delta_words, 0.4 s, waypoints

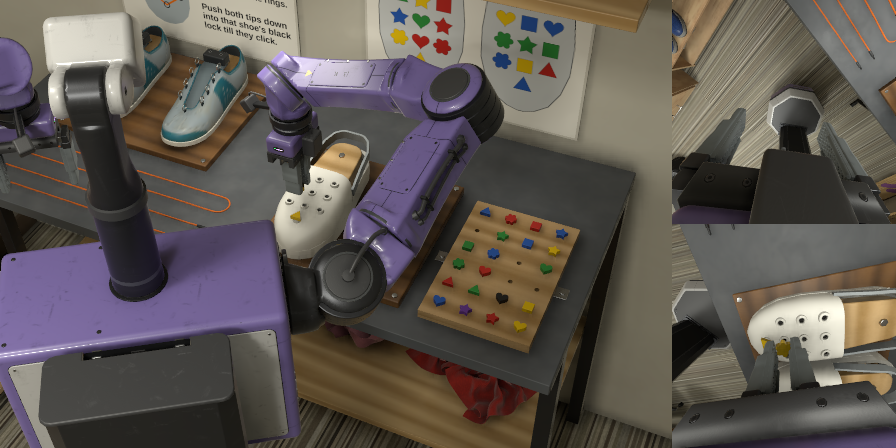R -112 1145 1275, 1 100 -1, 44 0 90, 18. L -499 1017 1160, 0 100 0, 99 0 15, 94. Base. Camera 1263, -3 70 71, 100 4 0

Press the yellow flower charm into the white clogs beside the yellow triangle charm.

R left 18 down 18 away 7 tipleft 1 close 18 L left 1 B501500500
